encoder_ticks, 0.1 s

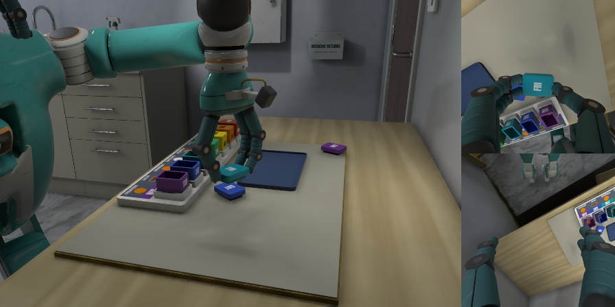R joints 153 54 -77 99 131 -101 -6, 370 -36 307, 0 0 -100, 0 100 0, 126, tips 0 -75 146, 12 74 147, -12 74 147. L joints 102 70 -57 96 -86 101 -43, 540 241 94, 1 0 -100, -6 -100 0, 43, tips 0 30 145, 12 -30 146, -12 -30 147. Torso joints 384. Base. Camera 923 -162 310, -65 69 -33, 73 68 -3
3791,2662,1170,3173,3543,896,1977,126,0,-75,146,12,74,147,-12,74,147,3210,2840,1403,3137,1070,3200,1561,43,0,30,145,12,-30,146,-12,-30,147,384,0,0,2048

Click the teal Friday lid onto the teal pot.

3791,2662,1170,3173,3543,895,1978,126,0,-75,146,12,74,147,-12,74,147,3160,2933,1441,3265,1113,3186,1393,28,0,6,137,12,-11,141,-12,-9,141,384,0,0,2048
